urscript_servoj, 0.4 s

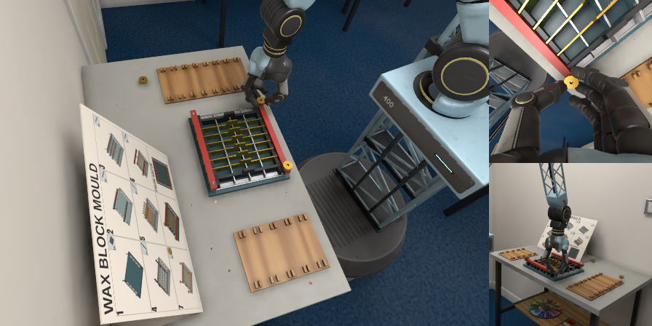R joints 67 31 30 135 -41 23 52, 397 -291 866, 0 0 -100, 58 -82 0, 12, tips 0 -18 174, 30 10 176, 0 18 178, -30 7 174. Torso joints 505. Camera 836 243 1610, -32 -40 -86, -88 46 11
servoj([1.1697, 0.5349, 0.5161, 2.3621, -0.7069, 0.3936, 0.9080])
rq_move(234)
set_thumb([0.000, -0.018, 0.174])
set_index([0.030, 0.010, 0.176])
set_middle([0.000, 0.018, 0.178])
set_ring([-0.030, 0.007, 0.174])
set_torso([0.505])

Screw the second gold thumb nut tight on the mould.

servoj([1.0840, 0.5111, 0.4187, 2.3639, -0.5818, 0.3632, 1.2235])
rq_move(255)
set_thumb([0.000, -0.005, 0.170])
set_index([0.030, 0.009, 0.175])
set_middle([0.000, 0.008, 0.174])
set_ring([-0.030, 0.008, 0.175])
